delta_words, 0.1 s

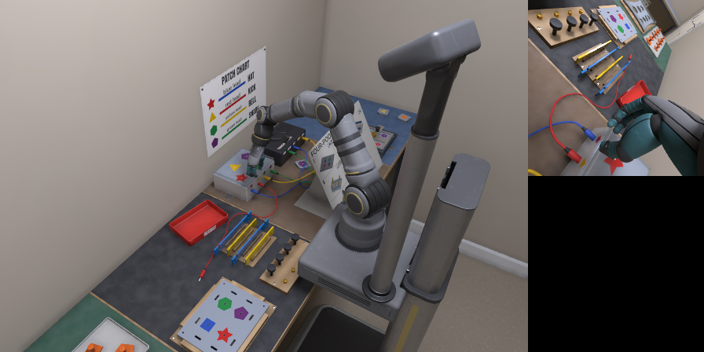R -29 949 1160, 7 96 28, -58 26 -77, 21, tips 13 23 104, 20 56 105, 5 56 105. Base. Camera 1093, 0 64 77, 100 1 0

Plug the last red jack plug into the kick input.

R left 47 up 8 near 54 tipaway 3 cw 8 tipleft 6t500500500i500500500m500500500 B500500500
